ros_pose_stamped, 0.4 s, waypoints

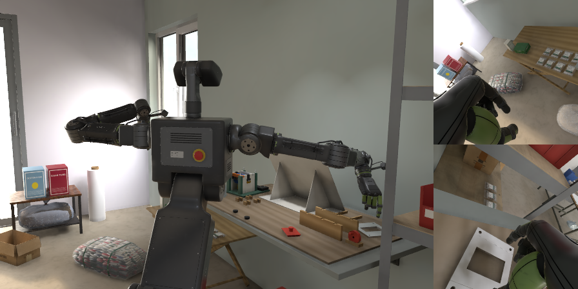R 248 -697 91, 1 1 -100, -95 -32 -1, 55, tips 15 -1 124, 16 94 125, 6 44 74, -10 40 66, -21 39 59. L 329 327 309, 0 1 -100, -94 -34 -1, 9, tips 15 -29 124, 15 -64 125, 7 -44 74, -10 -40 66, -22 -39 60. Base. Camera -1323 -425 571, 96 24 -14, 24 -97 0
right_pose: {position: {x: 0.2484, y: -0.6970, z: 0.0912}, orientation: {x: -0.813, y: 0.583, z: 0.001, w: 0.007}}
right_gripper: {position: 0.0547}
right_thumb: {thumb_x: 0.0154, thumb_y: -0.0010, thumb_z: 0.1242}
right_index: {index_x: 0.0155, index_y: 0.0940, index_z: 0.1251}
right_middle: {middle_x: 0.0064, middle_y: 0.0435, middle_z: 0.0744}
right_ring: {ring_x: -0.0098, ring_y: 0.0405, ring_z: 0.0660}
right_little: {little_x: -0.0210, little_y: 0.0394, little_z: 0.0595}
left_pose: {position: {x: 0.3294, y: 0.3274, z: 0.3093}, orientation: {x: -0.817, y: 0.576, z: 0.000, w: 0.004}}
left_gripper: {position: 0.0095}
left_thumb: {thumb_x: 0.0151, thumb_y: -0.0295, thumb_z: 0.1242}
left_index: {index_x: 0.0154, index_y: -0.0641, index_z: 0.1254}
left_middle: {middle_x: 0.0066, middle_y: -0.0439, middle_z: 0.0743}
left_ring: {ring_x: -0.0102, ring_y: -0.0400, ring_z: 0.0656}
left_little: {little_x: -0.0217, little_y: -0.0389, little_z: 0.0595}
base: {forward: 0.0000, left: 0.0000, turn_left: 0.000}

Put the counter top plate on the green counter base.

right_gripper: {position: 0.0364}
right_thumb: {thumb_x: 0.0156, thumb_y: 0.0086, thumb_z: 0.1165}
right_index: {index_x: 0.0155, index_y: 0.0798, index_z: 0.1108}
right_middle: {middle_x: 0.0064, middle_y: 0.0435, middle_z: 0.0743}
right_little: {little_x: -0.0208, little_y: 0.0395, little_z: 0.0596}
left_pose: {position: {x: 0.3292, y: 0.3272, z: 0.3095}, orientation: {x: -0.817, y: 0.576, z: 0.000, w: 0.003}}
left_gripper: {position: 0.0092}
left_thumb: {thumb_x: 0.0150, thumb_y: -0.0297, thumb_z: 0.1241}
left_index: {index_x: 0.0154, index_y: -0.0638, index_z: 0.1253}
left_middle: {middle_x: 0.0066, middle_y: -0.0439, middle_z: 0.0744}
left_ring: {ring_x: -0.0102, ring_y: -0.0399, ring_z: 0.0657}
left_little: {little_x: -0.0217, little_y: -0.0397, little_z: 0.0587}
base: {forward: 0.0001, left: -0.0001, turn_left: 0.000}
